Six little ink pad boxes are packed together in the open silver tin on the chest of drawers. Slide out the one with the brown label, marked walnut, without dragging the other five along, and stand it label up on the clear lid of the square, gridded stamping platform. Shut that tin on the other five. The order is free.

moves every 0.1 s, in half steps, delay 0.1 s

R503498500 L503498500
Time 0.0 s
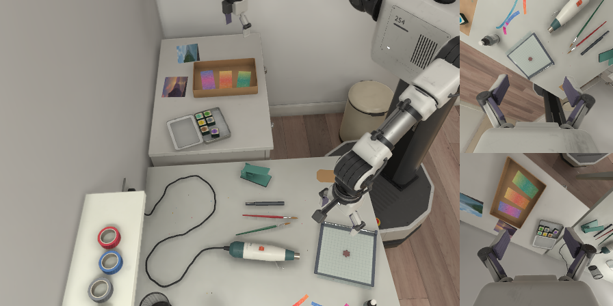C553 R497723557500600500559500419096e549640610 L560739374500600500441500581096e617649415

R503504500 L503504500
R504516501e497516492 L503518500e496526499
R504534501e497534495 L504536501e497544497
R503548500e495546493 L504550501e497556497
R503552500e494546492 L503552500e496556496
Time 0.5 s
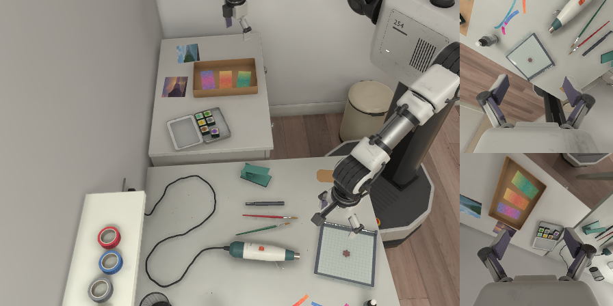C553 R497728557500600500559500419096e549644610 L560744374500600500441500581096e617652415

R503548500e495544493 L503550500e496554496
R504536501e498538493 L503538500e499548499
R504520501e502528491 L504522501e500538500
hold
hold
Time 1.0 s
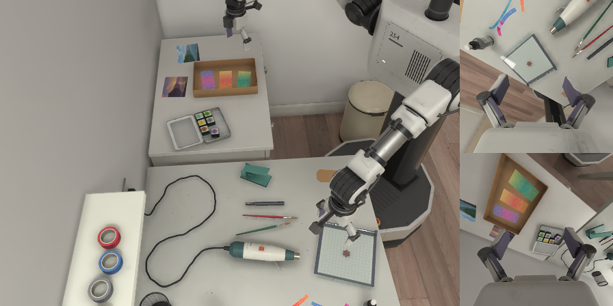C553 R497738557500600500559500419096e549655610 L560754374500600500441500581096e617663415

hold
R503500500
hold
R503500497500498500496
R499500486497494503500
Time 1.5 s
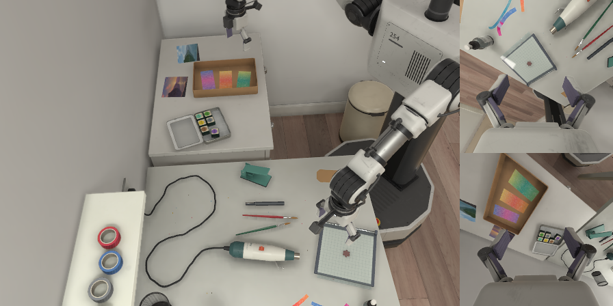C553 R497738557500600500559500419096e549655610 L560754374500600500441500581096e617664416

R492504469495486506489
R484516446492472509500
R476530425487458512491
R472546414484448515500 L503500497
R471556413481444518492
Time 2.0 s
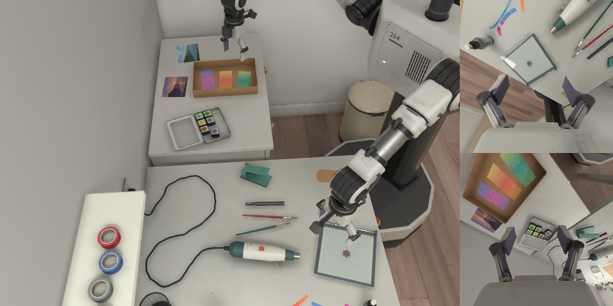C553 R493742545495600493576499435076e546651599 L560754374500600500441500581096e617664416

R471564413480442520500
R471568415480440520493
R474572421478440518500
R477576423478440518497
R479578430480442520500
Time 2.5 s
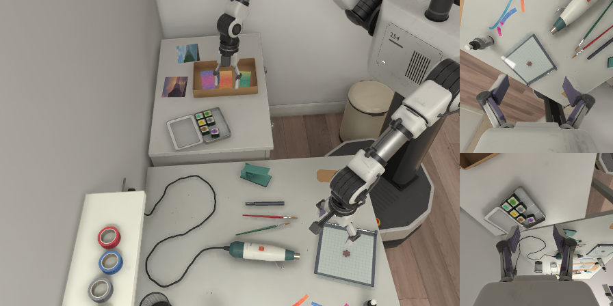C553 R485760523490596473598505480061e536653579 L560754374500600500441500581096e617663416

R479578439481446518500
R483580447483448517500
R486580456483450517500
R492566469485460514500
R497548482488472511500
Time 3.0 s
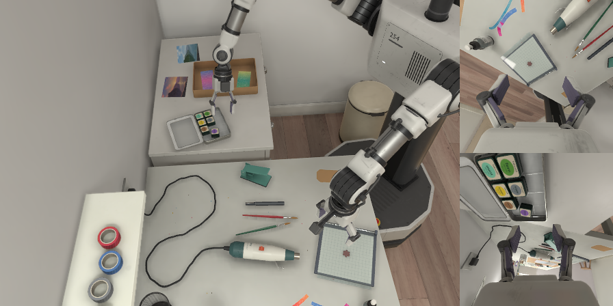C553 R480781509494590456595518524060e525668562 L560754374500600500441500581096e617663416

R501524493492486506500
hold
hold
hold
hold
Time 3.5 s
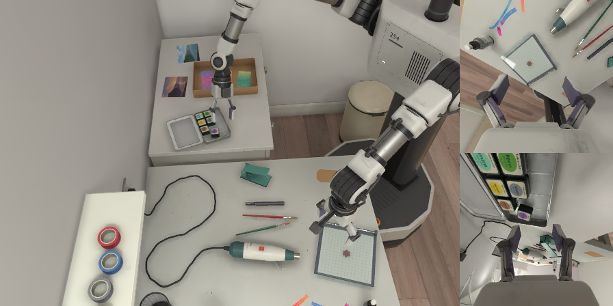C553 R480786508495587452592523531060e523674559 L560754374500600500441500581096e617663416

hold
hold
R504496501
hold
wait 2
R504508493
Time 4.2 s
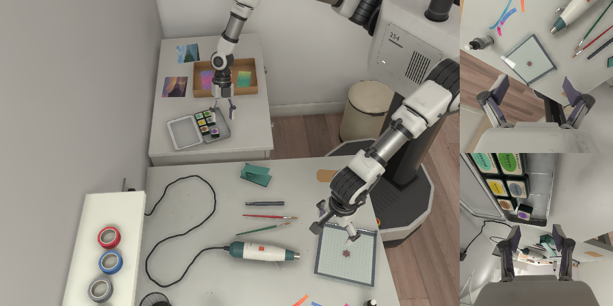C553 R480785508495587452592523531060e523674560 L560754374500600500441500581096e617663416

R505518488
R503530481
R503536479500498500500
R503536479
R503526484
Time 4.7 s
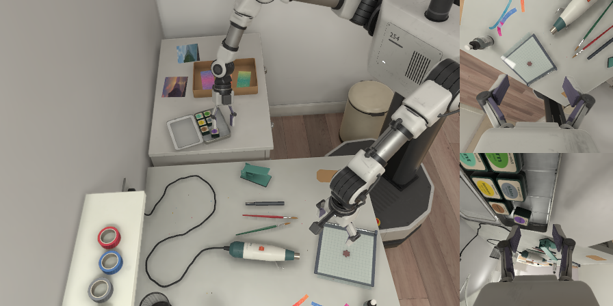C553 R480792504496588452592522532060e521678554 L560754374500600500441500581096e617663416

R502518489
R501512493
R501508496
hold
hold
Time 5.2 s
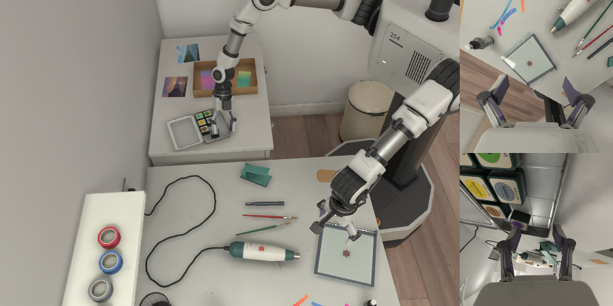C553 R480796502495587452592523532061e521682549 L560754374500600500441500581096e617663416

hold
R506504500501500499500
hold
hold
R506502502
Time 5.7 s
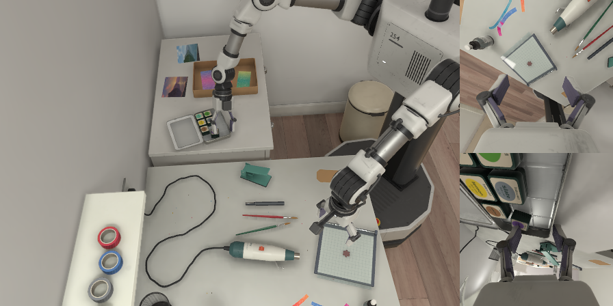C553 R480796502494587452592524532061e521682549 L560754374500600500441500581096e617663415

R507498504500500497490
R512498505
R513498506501500499487
R512500505
R512500505501500499491
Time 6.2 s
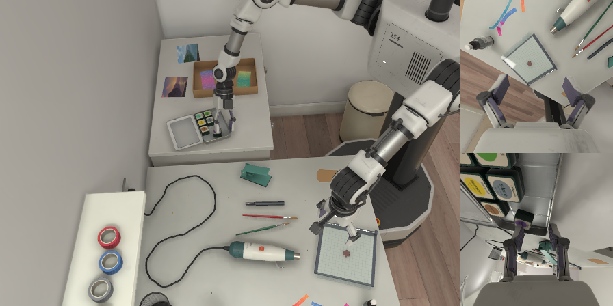C553 R481795502494587452592524532045e521681550 L560754374500600500441500581096e617663415

R512500505
R510502504500500497491
R513500503
R511502502501500499491
R509502502
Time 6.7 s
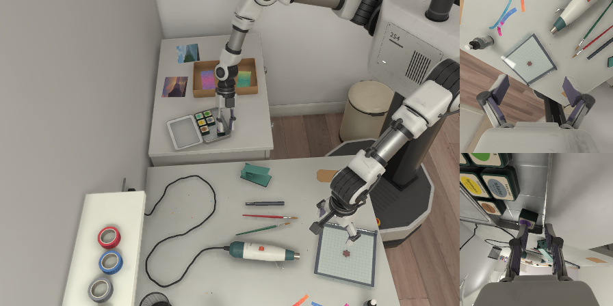C553 R483794503495587452592523532029e521679552 L560754374500600500441500581096e617663416

R506502502
R505492507
R504480514500500497519
R493476517501500496500
R481480518502500491540
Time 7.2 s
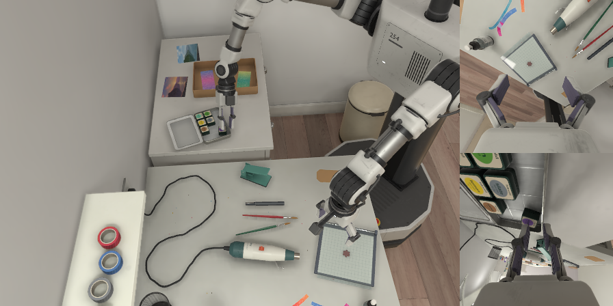C553 R483792505495588452592523532031e522678554 L559754374500600500441500581096e617663416

R468492515505500488533
R464504511505500486532
R465508509505500488500
R471508506504500490500
R484510500
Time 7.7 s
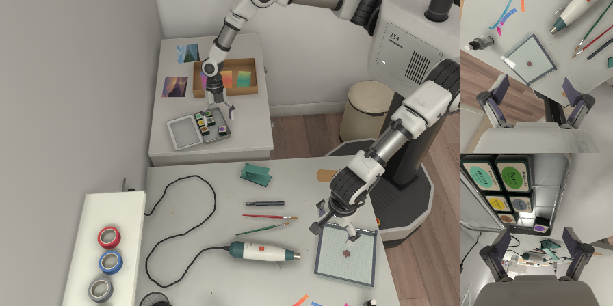C553 R474791508504589455594512533093e520682554 L559754374500600500441500581096e617663416

R498516493
R505518488
R505518488
R504516490
R504514493
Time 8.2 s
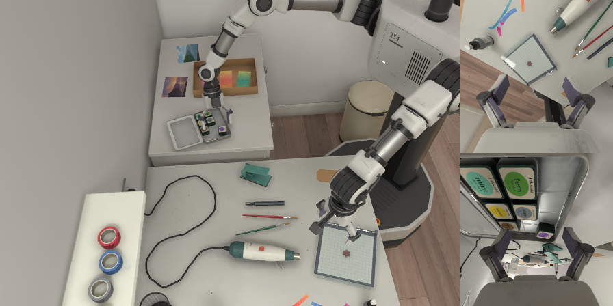C553 R473796506506589456594510533093e519687551 L560754374500600500441500581096e617663416

hold
hold
R503502500
hold
R503502500501500499500
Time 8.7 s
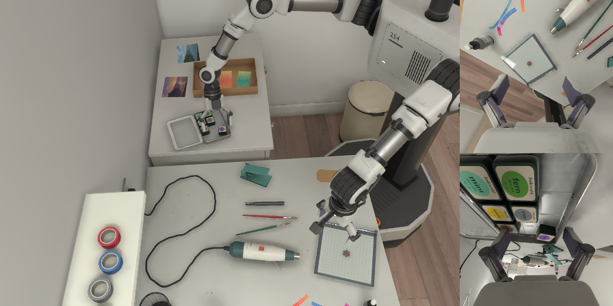C553 R473797505505589455594511533094e519689549 L560754374500600500441500581096e617663416

hold
hold
hold
R506498502
R507498504501500499491
R509496505
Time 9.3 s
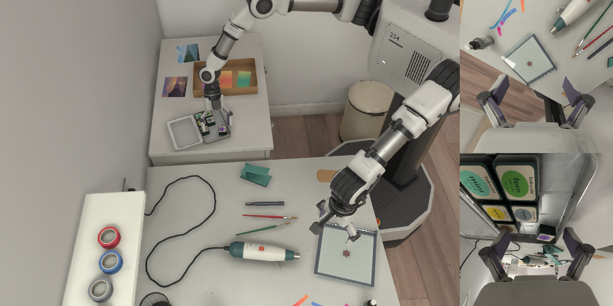C553 R473797506506590456594510533094e519689549 L560754374500600500441500581096e617663416

R510496504500500500486
R512498505
R512500505500500497491
hold
hold
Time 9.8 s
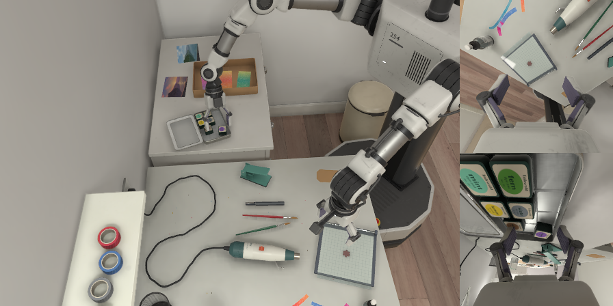C553 R475796506504589455594512533075e519686551 L560754374500600500441500581096e617663416

hold
R506502502
R505490510
R498476514501500496478
R479468508502500491500
R463468497505500488464
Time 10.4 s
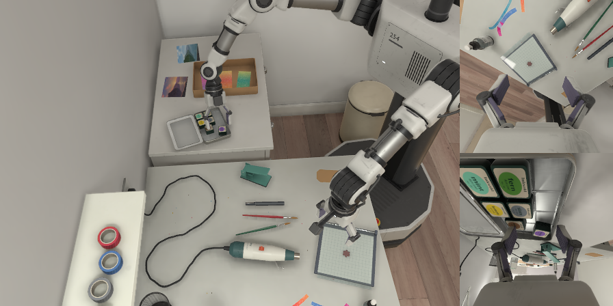C553 R475794508506589456594510533072e519685553 L559754374500600500441500581096e617663416

R457478488506500487500
R461488487505500488500
R478496491
R494496498
hold
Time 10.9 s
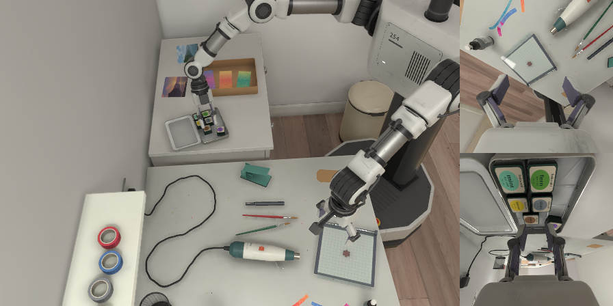C553 R465790506515590459594500533036e518693548 L559754373500600500441500581096e617663416

hold
hold
R497508497
R493516496
R494522498
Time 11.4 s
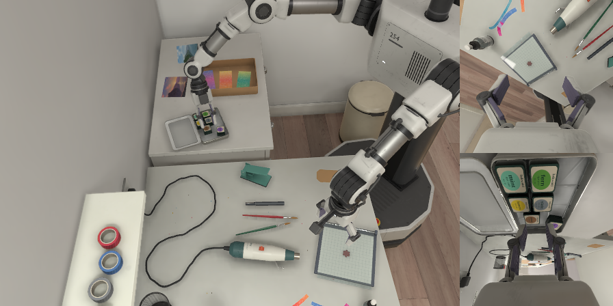C553 R465790506514590459594500533036e518693548 L560754374500600500441500581096e617663416

R499526499
R503524500
R503520500500502500500
R503510500
hold
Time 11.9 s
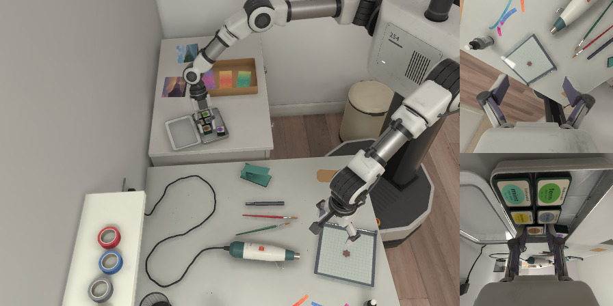C553 R463796506514590459595500533036e517700546 L560754374500600500441500581096e617663416

hold
R503496500500500500491
hold
hold
hold
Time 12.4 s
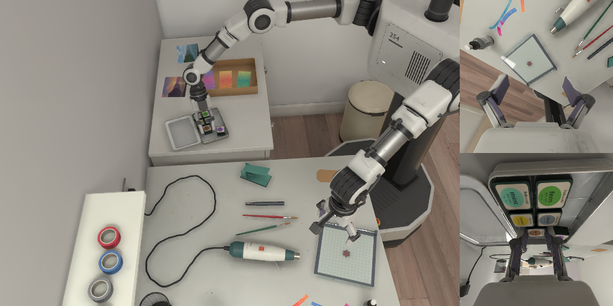C553 R463797506514590459595500532032e517701546 L560754374500600500441500581096e617663416

R504498501499500501495
hold
hold
hold
R503488500
R503476500
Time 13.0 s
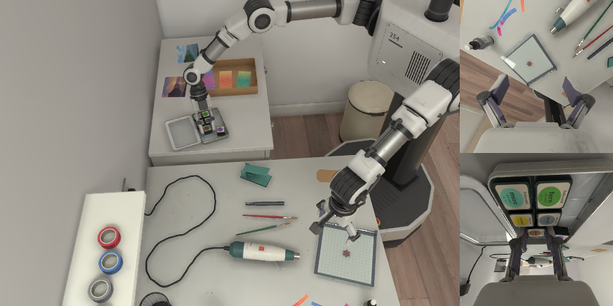C553 R464797506514590458595500532032e517700546 L560754374500600500441500581096e617663416

R503460500
R506452500
R504456498
R503466500
R503482500
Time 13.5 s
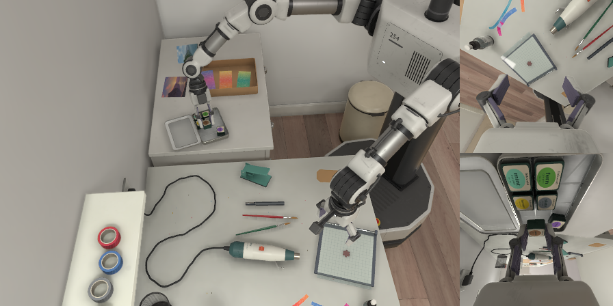C553 R464788506514590458595501532032e518693548 L560754374500600500441500581096e617663416

hold
R504498501
hold
hold
R514490491501498501500 L507504514504488501493
R529482480501496501500 L510510525508476499486
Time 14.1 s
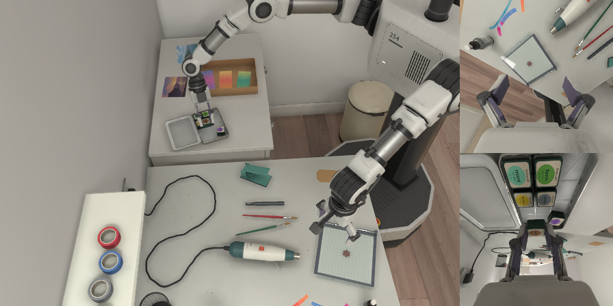C553 R464786506514590458595500532032e518692548 L560754374500600500440500580096e617663416

R552472463500494500500 L513514533513468498500
R569466449500494500500 L515516535515462498490
R583466437501492499500 L515514535518460497500
R591472431501490499500 L515514532518458497494
R594480431499490499500 L512514529517458499500
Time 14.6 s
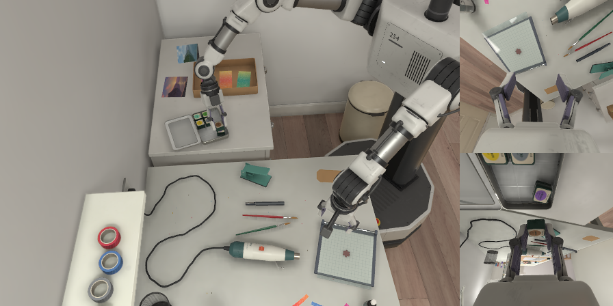C553 R479780494516590460593500537032e523679543 L562758382500599512419493558073e617663416

R595484429499490499500 L510514531517458499494
R595490429499490499500 L510510531518460497500
R595494426499490499500 L510510531518458497495
R593500428499490499500 L510512528517458499500
R596504428499490499500 L510512528517458499494
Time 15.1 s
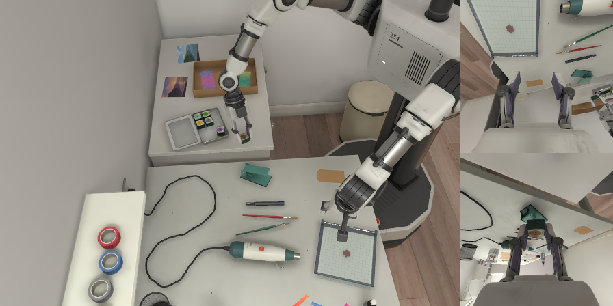C553 R502778476519590461589500545032e533669528 L564761390495596526403489523060e619662414

R596510428499490499500 L510510528518458497500
R595516429499490499500 L510510531518458497496
R592526429499490499500 L510512531517458499500
R589534432499490499500 L510512531517458499500
R584546435499490499500 L509512529518460497500
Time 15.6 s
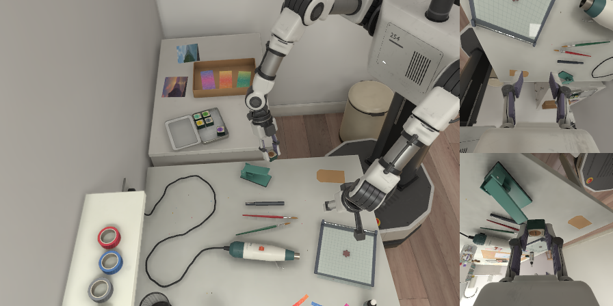C553 R525782458522591464585500552032e548667507 L566765397485592536402490484050e621661413

R578556439499492499500 L509512532517460496500
R566566449497492497500 L509514535515460498500
R550568462496494499500 L509514538515460498500
R534564477497496500500 L511512536515464498500
R519554487 L509512532513470498500
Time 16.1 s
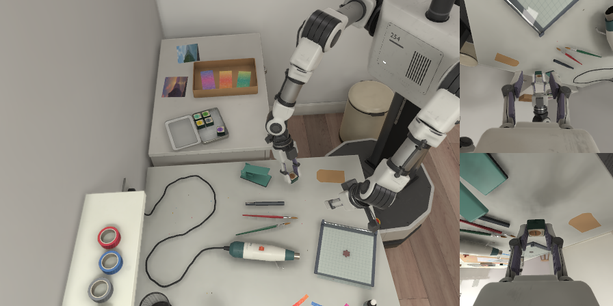C553 R541797445525590465581500558032e558679491 L568769405473587542413497450050e623660412

R510540495497498500500 L506506521507482501500
R504528498
R501514501 L500498503500500500500
R501504501500500500500
L501500501
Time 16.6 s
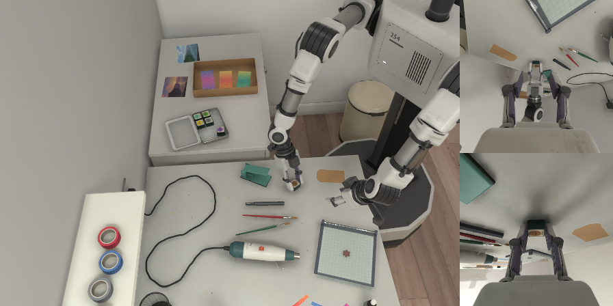C553 R543805444526590464581500559032e557687489 L569770408469585543419500441050e624659412

hold
hold
hold
L500498503
L499496504
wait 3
R501502501500500500513
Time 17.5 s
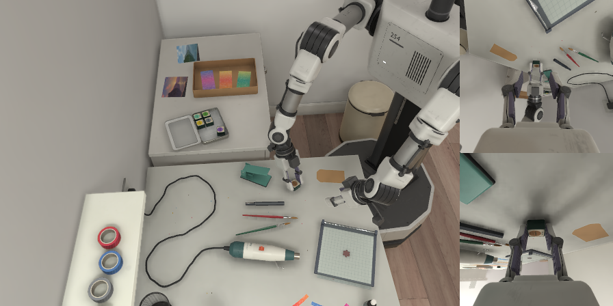C553 R543805444526590464581500559032e557687489 L569770408469585543419500441050e623659412

R501498501
R499484504
R498464509501500501500
R485442514504494504500
R470428519509486508500
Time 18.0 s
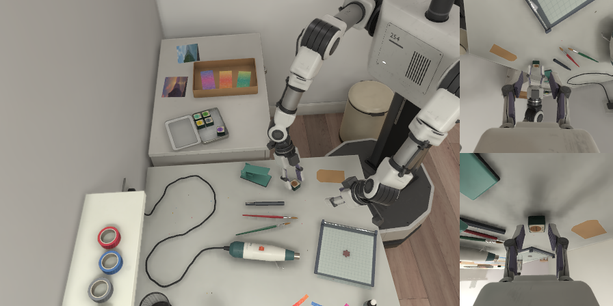C553 R542801444525590465581500559045e558684489 L569770408469585543419500441050e623659412

R446422522516476512500
R429424526524468518496 L499500504
R413430529528462522500 L494504513
R406438531530460527494 L486512525
R403446534533458529500 L473522543
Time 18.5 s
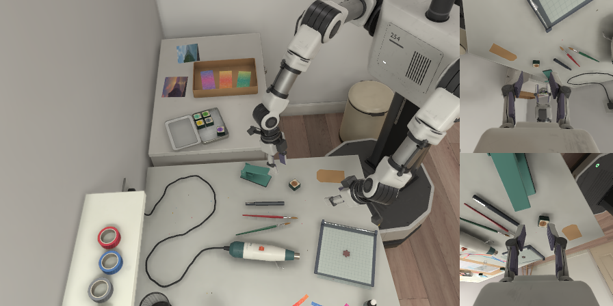C553 R526783450518597487563499577039e558673494 L568770409469585543419500441050e623659413

R396452536534456530500 L461530556
R393458536536454529500 L453536568
R393464536537452530497 L448542574
R393470536537450533500 L451548571
R392474535539450534500 L454552567
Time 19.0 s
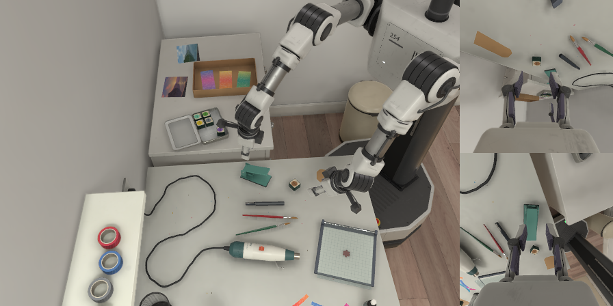C553 R500772458493598518530485594036e553677496 L557780425470585542419500441050e610665425

R393478533537450533500 L462554555
R394482532537448533497 L470554546
R397488532537448533500 L479544532
R400494532539448534500 L486530522
R403498529539448534500 L495516512
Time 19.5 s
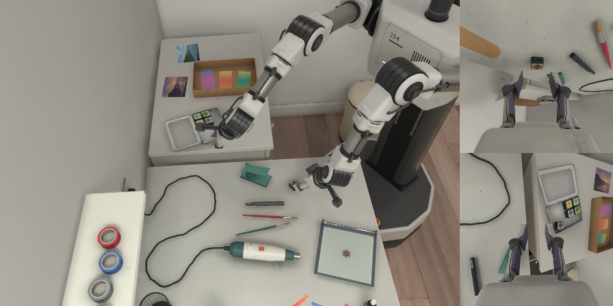C553 R472768466455582536496458591033e548686497 L549793436469585543419500441050e599677435

R405504526539448534500
R411512525536448535500
R415520524536448535500
R426534520537448533500 L501498501
R440544516536450532500
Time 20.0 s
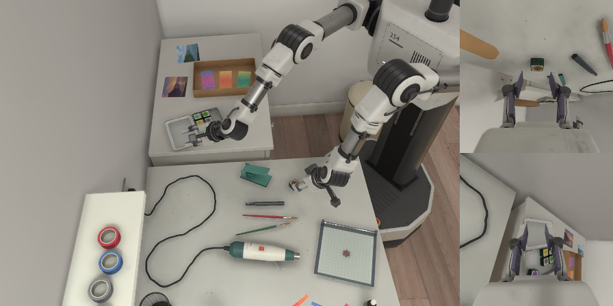C553 R449770473421553531477428566033e542696500 L548794437469585543419500441050e598679436

R461546511528460525500
R479538506519472517500
R495522503510484509500
hold
R504500501
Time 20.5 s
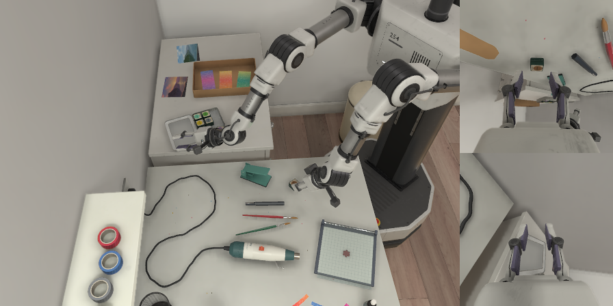C553 R441779474408535517475414545033e537707503 L548794437469585543419500441050e598679436

hold
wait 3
R503496503 L504498498
hold
hold
hold
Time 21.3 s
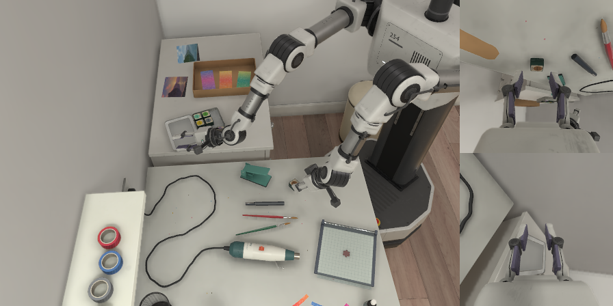C553 R441779475408535516475414545033e537707503 L548794437469585543419500441050e599679436

L499508507
L492520515
L488528519
L488530519
L491530519
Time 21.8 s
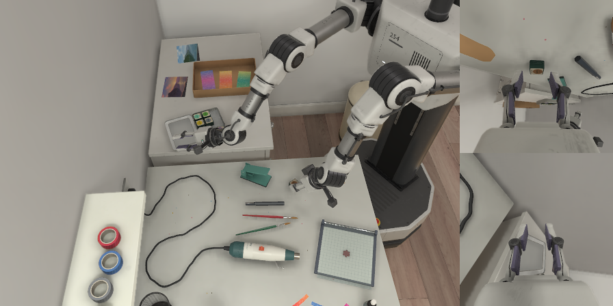C553 R441779475408535516475414545033e537707503 L546798439469585543419500441050e597682437

L493526517
L494524513
L494520510
L499512507
hold
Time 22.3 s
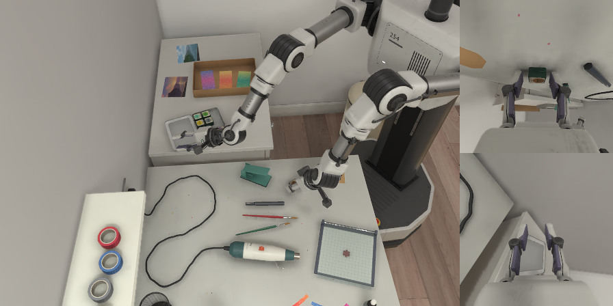C553 R441779475408535516475414545033e537707503 L544805443469585543419500441050e595689438

hold
L501498501500500500477
L501498501
hold
hold
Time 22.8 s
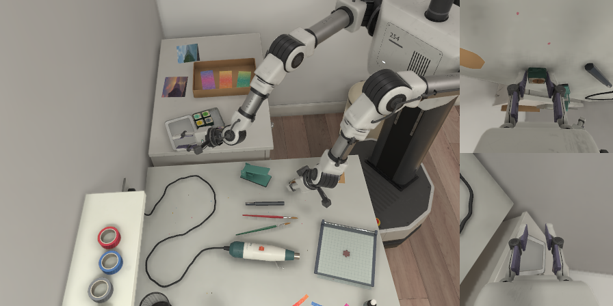C553 R441779475408535516475414545033e537707503 L544805443469585543419500441032e594690439

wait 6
L505488497
L508474494
L511458491
L512450489
L511454491
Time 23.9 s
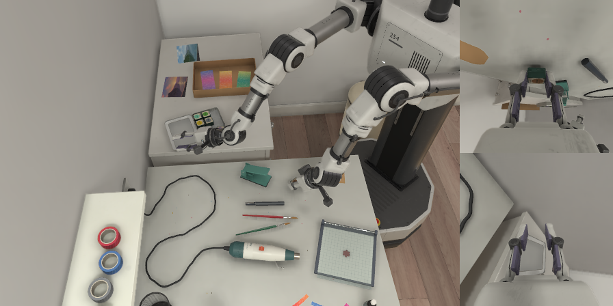C553 R441779475408535516475414545033e537707503 L545801442469585543419500441032e595686439

L508466494
L505482497
hold
hold
hold
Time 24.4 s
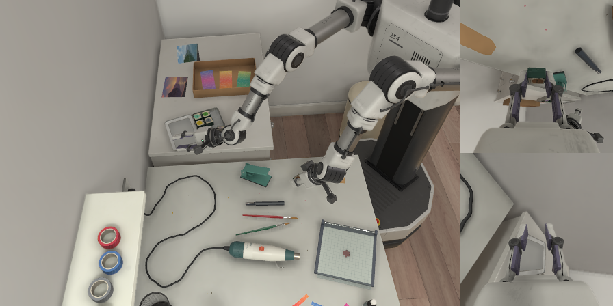C553 R441779475408535516475414545033e537707503 L546794440469585543419500441032e597680439

L508494488
L517490472
L529482449
L538480430
L544478414
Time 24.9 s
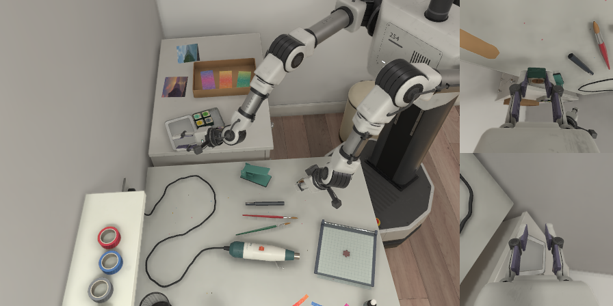C553 R441779475408535516475414545033e537707503 L549792433469585543419500441032e599678434

L550482408
L552484405
L552488402
L551492401
L552498402
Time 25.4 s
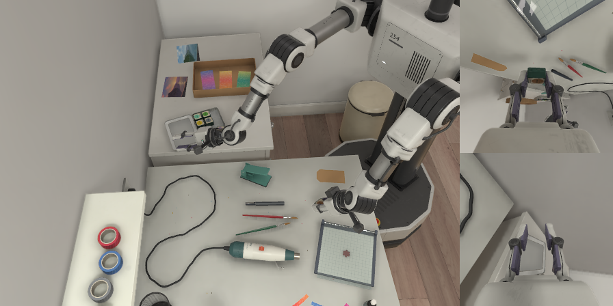C553 R441779474408535516475414544033e537707503 L561788409469585543419500441032e612675413

L552506402
L551512403
L548522406
L546534415
R502498504 L534544437
